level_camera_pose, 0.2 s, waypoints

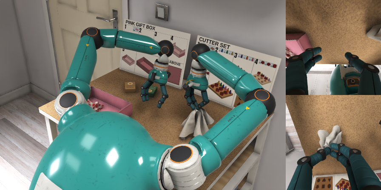R 215 733 1097, 0 100 0, -73 0 68, 0, tips 0 -15 143, 12 0 144, -12 -3 145. L 44 764 1179, -21 95 -22, 73 0 -68, 60, tips 0 39 145, 12 -38 147, -12 -38 147. Base. Camera 897, 0 53 85, 100 0 0
R554683524500600500427500568000t500500500i500500500m500500500 L511691545479595478573500432060t500500500i500500500m500500500 B500500500

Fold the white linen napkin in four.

R551688521500600500427500568000t500511495i500496497m500490495 Li500500499m500499500
